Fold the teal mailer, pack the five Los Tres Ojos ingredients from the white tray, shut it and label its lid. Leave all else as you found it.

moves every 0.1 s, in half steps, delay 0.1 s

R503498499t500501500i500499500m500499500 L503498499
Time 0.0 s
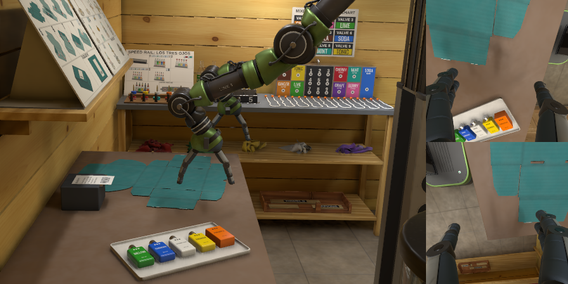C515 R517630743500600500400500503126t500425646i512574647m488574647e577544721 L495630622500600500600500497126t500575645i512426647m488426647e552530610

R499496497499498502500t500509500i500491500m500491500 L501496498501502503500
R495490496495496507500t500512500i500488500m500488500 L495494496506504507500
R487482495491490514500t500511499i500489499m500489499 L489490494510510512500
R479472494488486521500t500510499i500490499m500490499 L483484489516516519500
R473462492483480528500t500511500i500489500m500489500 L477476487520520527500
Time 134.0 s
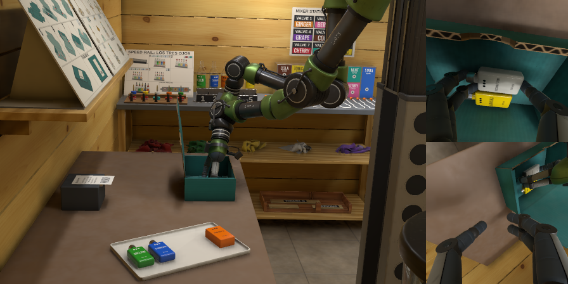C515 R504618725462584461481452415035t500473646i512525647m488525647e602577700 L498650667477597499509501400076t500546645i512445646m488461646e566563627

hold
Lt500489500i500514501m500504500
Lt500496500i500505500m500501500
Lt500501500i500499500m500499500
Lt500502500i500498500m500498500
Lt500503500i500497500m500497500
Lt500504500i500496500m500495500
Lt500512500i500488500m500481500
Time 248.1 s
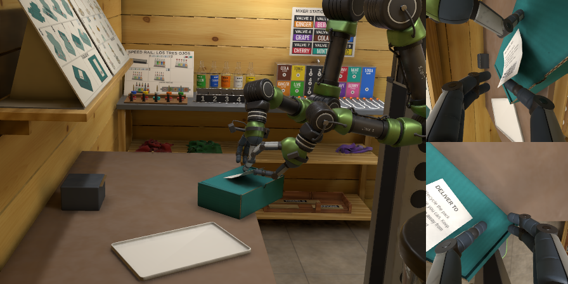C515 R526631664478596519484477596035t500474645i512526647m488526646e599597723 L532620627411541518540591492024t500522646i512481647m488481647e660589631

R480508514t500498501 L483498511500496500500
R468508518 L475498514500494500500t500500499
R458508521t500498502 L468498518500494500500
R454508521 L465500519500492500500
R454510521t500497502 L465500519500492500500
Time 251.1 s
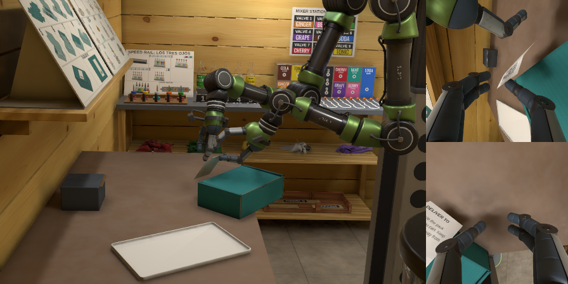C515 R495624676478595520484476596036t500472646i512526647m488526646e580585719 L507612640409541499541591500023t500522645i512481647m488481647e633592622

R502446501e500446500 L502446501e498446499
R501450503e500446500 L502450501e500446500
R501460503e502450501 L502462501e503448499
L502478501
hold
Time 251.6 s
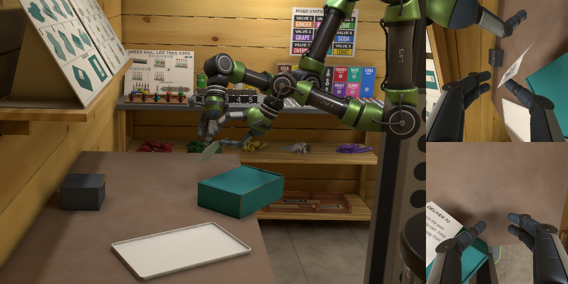C515 R495613676478595520484476596036t500472646i512526647m488526646e580574719 L507601640409541499541591500023t500522646i512481647m488481647e633580622

Lt500500499
hold
hold
hold
hold
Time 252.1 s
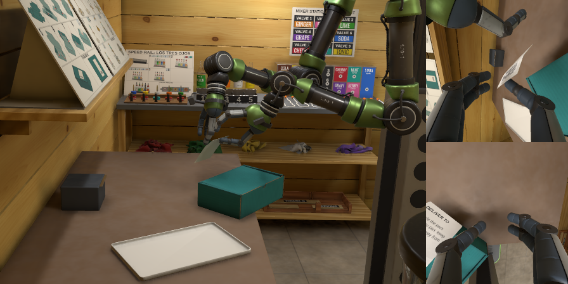C515 R494612676478596520484476596036t500472646i512526647m488526646e580572719 L506600640409541499541591500023t500522645i512481647m488481647e633579622

hold
L498498495
L492498486
L483498472
L474498460t500500501
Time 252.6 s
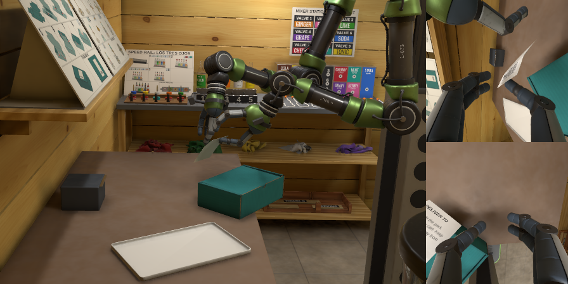C515 R495612676478595520484476596036t500472646i512526647m488526646e580572719 L506600639409541499541591500023t500522645i512481647m488481647e632579622

L466498449
L461498439
L457496433
R507500498 L456498428
R522502491500494504500 L456496428
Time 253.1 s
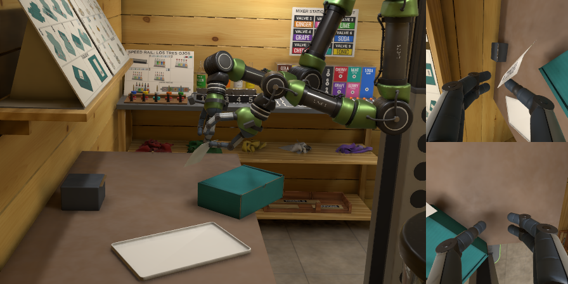C515 R495612676478596520484476596036t500472646i512526647m488526646e580572719 L498600627409541500541591500023t500522646i512481647m488481647e627579625

R545506483501488509500 L458498429
R578512469501478513500 L461498428t500500499
R603518459502472518500 L461498428
R618520452501466520500 L461496426499498502500
R623522450503466520500 L461496426
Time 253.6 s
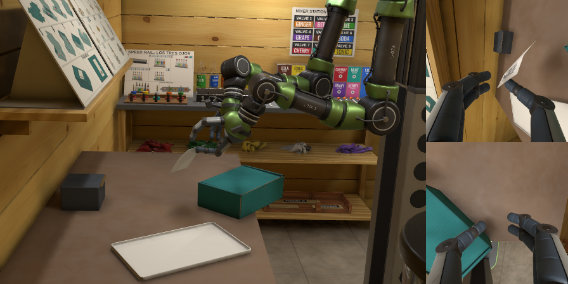C515 R507614670468593518474473593036t500472646i512526647m488526646e590575721 L488600611409541500541591500023t500522645i512481647m488481647e617580625

R625522451503464520500 L459498427
R623524450503464520500 L459498427
R619524444502466518500 L462498435
R611524437502468518500 L469498441
R600524422501474515500 L478498456t500500501
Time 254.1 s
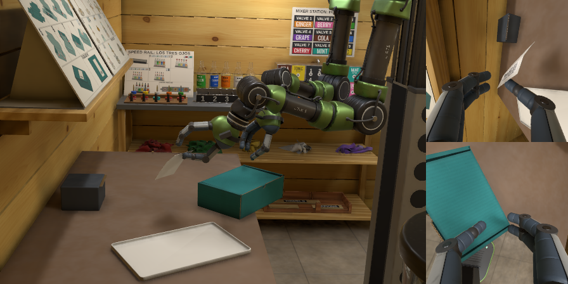C515 R532619658451587509456466583036t500472646i512526647m488526646e609579730 L480600596408540499540592500023t500522645i512481647m488481647e606579621

R589526409501478513500 L486496469
R582528400500480511500 L494498483
R579528397500480511500
R576530400501480509500
R568536408501482509500 L501498503t500499500
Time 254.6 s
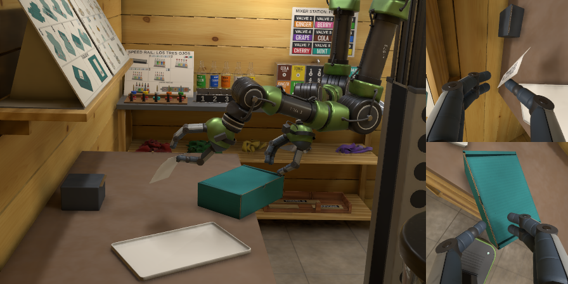C515 R550625639442581502446460574036t500472646i512526647m488526646e611579729 L477600590409540499540591500024t500522646i512481647m488481647e601578619

R548552428500486506500
R524568453
R501578479 Lt500500499
R486576497
R476558512
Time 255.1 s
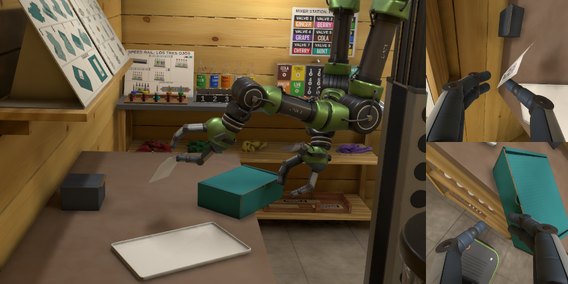C515 R557637626439579498443457570036t500472646i512526647m488526646e609579721 L477600590409540499540591500023t500521645i512481647m488481647e601578619

R471536521
R469516527498496499500
R467506530499494502500 Lt500501500
R467502532499490502500
R463498535500488500500
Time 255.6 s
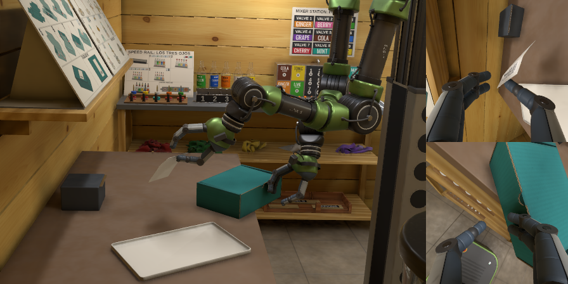C515 R551644630439579497441458569036t500472646i512526647m488526646e608579722 L477600590409540499540591500023t500522645i512481647m488481647e601578619

R461498535500486500500
R460498534500486500500 Lt500500501
R460500534500486500500
R458498533500486500500
R458498533500484500500
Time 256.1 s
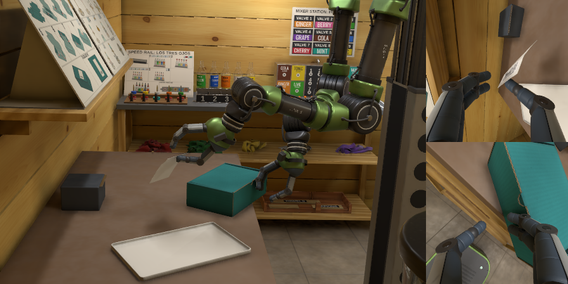C515 R542644637440579490435458563036t500472646i512526646m488526646e609579726 L477600591409540499540591500024t500522646i512481647m488481647e601578619

R458498531500484500500
R457500531500486500500
R457500529500486500500 Lt500499499
R455500528499486502500
R456498526500486500500i500501500
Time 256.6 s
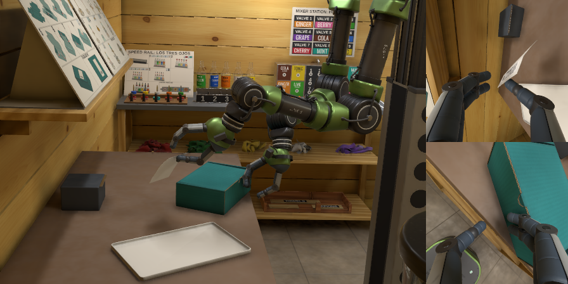C515 R533644643441579484428458555036t500472646i512525646m488526646e608579728 L477600591409540499540591500023t500522646i512481647m488481647e601578619

R462498522500488500500
R470498517500490500500i500502500
R481498510
Ri500502501 Lt500501500
hold
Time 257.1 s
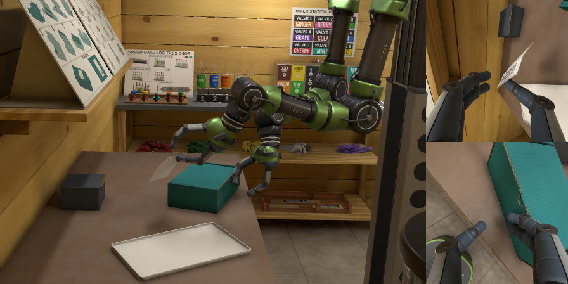C515 R526644647443579479424458550036t500472646i512526646m488526646e606579727 L477600591409540499540591500023t500521645i512481647m488481647e601578619

hold
Lt500500501
R501500503
hold
R500502504
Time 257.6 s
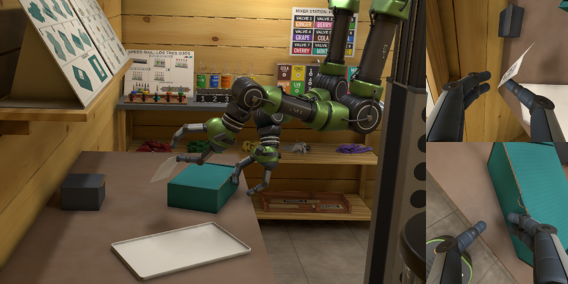C515 R526644647442579479424458550036t500472646i512526647m488526646e605579727 L477600591409540499540591500024t500522646i512481647m488481647e601578619

hold
Ri500502500
Lt500500499
hold
hold
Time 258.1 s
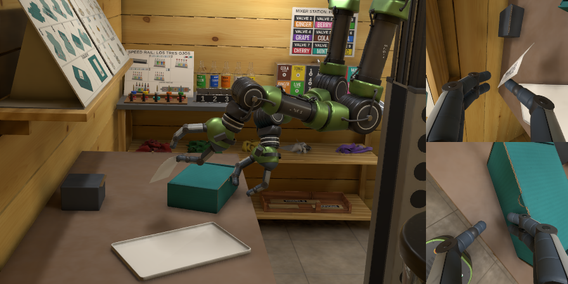C515 R526644647442579479424458549036t500472646i512526647m488526646e605579727 L477600591409540499540591500023t500522646i512481647m488481647e601578619

Ri500502499
R501498503
R508494501
R516486502
R525474507501504498500i500501501
R528460517500510496500i500499501
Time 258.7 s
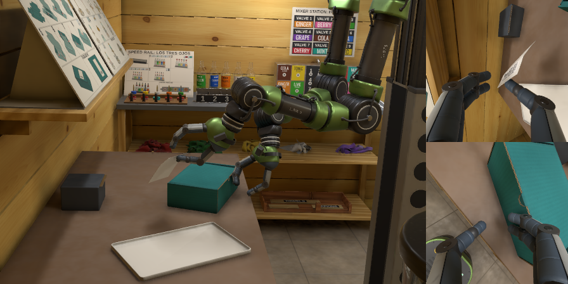C515 R526644647443579479424458550037t500472646i512527646m488526646e606579728 L477600591409540499540591500023t500522645i512481647m488481647e601578619

R522444534499522491500
R512432549500532487500 Lt500500501
R501424560499538485500
R497424565500540483500
R490438560500542483500
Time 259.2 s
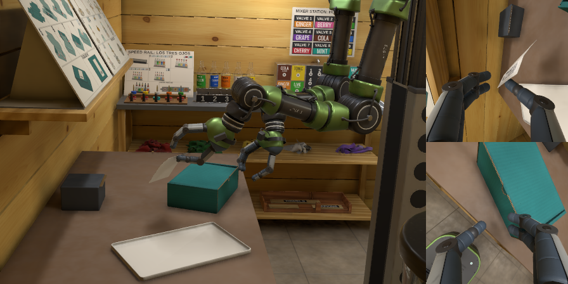C515 R530632654445583488430463561036t500472646i512526647m488526646e610580732 L477600591409540499540591500024t500522646i512481647m488481647e601578619

R483454556503542482500
R477470549503542482500
R472480545500542483500 Lt500500499
R469486542500542483500
R468490541500542483500
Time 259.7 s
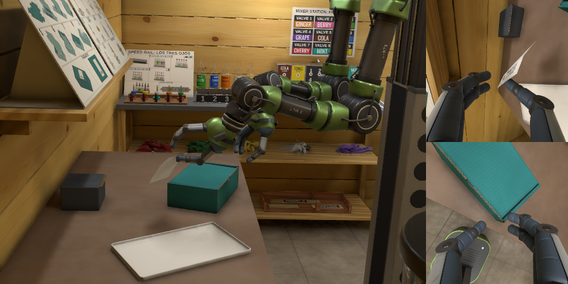C515 R526623666456590504447471580036t500472646i512526647m488526646e609579731 L477600591409540499540591500023t500522646i512481647m488481647e601578619

R467492543502542484500
R467492543502542484500
R469490544502542484500 L504498508
R468490541500542483500 L506498517500498500500
R468492541501542481500 L510498536500494500500
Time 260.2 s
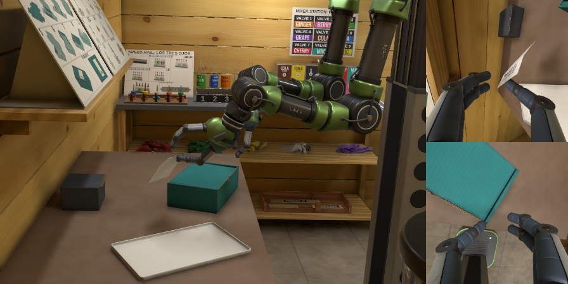C515 R519621675471594516471476593036t500472646i512526647m488526646e603579728 L477600591409540499540591500023t500522645i512481647m488481647e601578619

R464492538500542483500 L513498550500490500500
R458494531500542483500 L518498566500488500500
R453498523500542483500 L521498576500488500500
R445500516500542483500 L522498583500486500500t500500501
R442502513500542483500 L522498585500486500500
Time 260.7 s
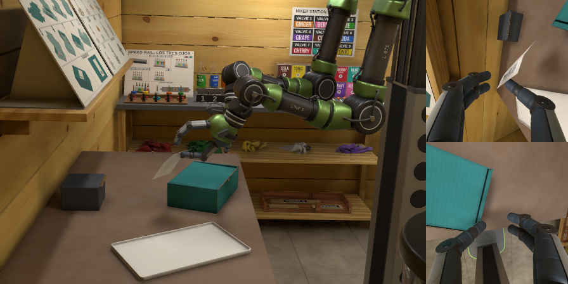C515 R511620682489597522497478597036t500472646i512526647m488526646e593577725 L479600601409541493541591503023t500522645i512481647m488481647e606579622

R441504510502542484500 L522498585500486500500
R441504510502542484500 L522498585500486500500
R441504510500542483500 L522498585500486500500t500499500
R443502509500540483500 L522498585499486502500
R452502510499534485500 L525500582499486502500
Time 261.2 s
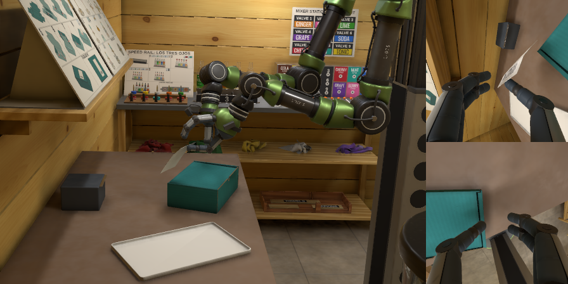C515 R499621684509597523524475594036t500472646i512526647m488526646e578571721 L483600619410541483540591507023t500522646i512481647m488481647e611579625

R463502508500528489500 L527502576502486501500t500500499
R479500505 L532504569502486501500
L534506564500488500500
L535508560500488500500
L535508556500488500500
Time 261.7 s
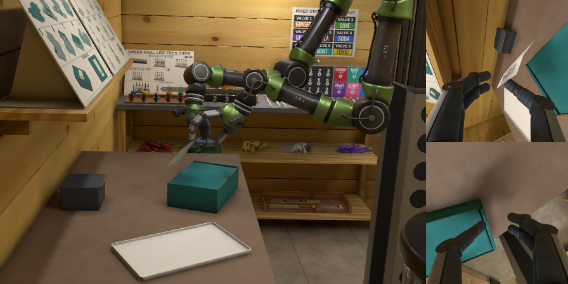C515 R492622686521596520539473588036t500472646i512526647m488526646e568566719 L489601634413541474539591512023t500521645i512481647m488481647e613580626

L535508554500488500500
L535510554500488500500t500501500
L533508549500488500500
L529508543500490500500
L522504532500492500500
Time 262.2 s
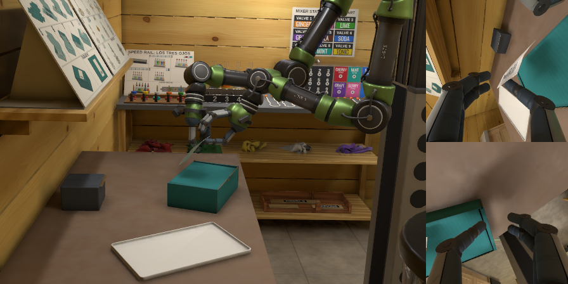C515 R492622686521596520539473588036t500472646i512526647m488526646e569566719 L496603646415541466538591515024t500522645i512481647m488481647e614580627

L517504523t500500501
L510502514
L506500507
hold
hold
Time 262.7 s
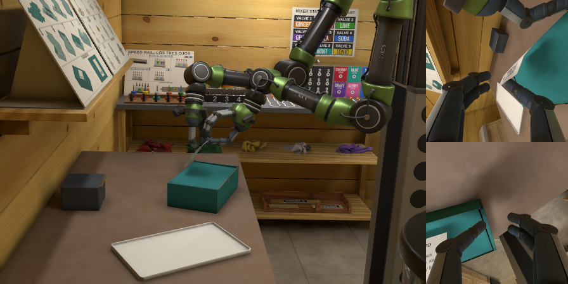C515 R492622686521596520539473588036t500472646i512526647m488526646e569566719 L499604650417541463537591516024t500522646i512481647m488481647e614580628

hold
Lt500499499
hold
R503498499 L503498499
hold
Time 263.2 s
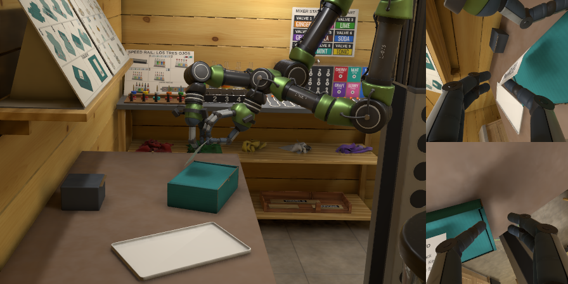C515 R492622686521596520539473588036t500472646i512526647m488526646e569566719 L499604650417541463537591516023t500521645i512481647m488481647e614580627

hold
hold
L502500501
L502508501
L503518499t500501500
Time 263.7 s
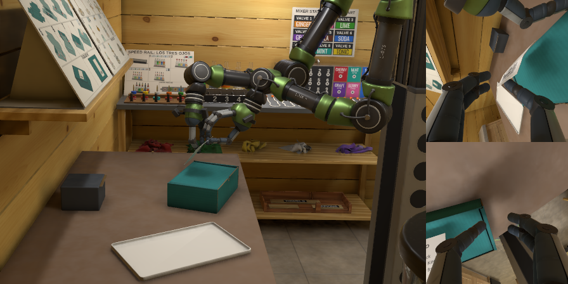C515 R492622685521596520539473588036t500472646i512526647m488526646e569566719 L499604650417541463537591516023t500521645i512481647m488481647e614580627

L501528498
L501534496
L506534496t500500501
L510530495
L517528496
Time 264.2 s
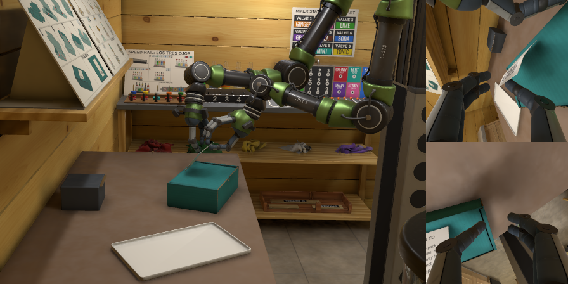C515 R492622685521596520539473588036t500472646i512526647m488526646e569566719 L499609650417541463537591516024t500522645i512481647m488481647e615580627

L521528495
L521528495
R501500496 L519530494
R495500479 L519532494t500500499
R488502457 L517534496
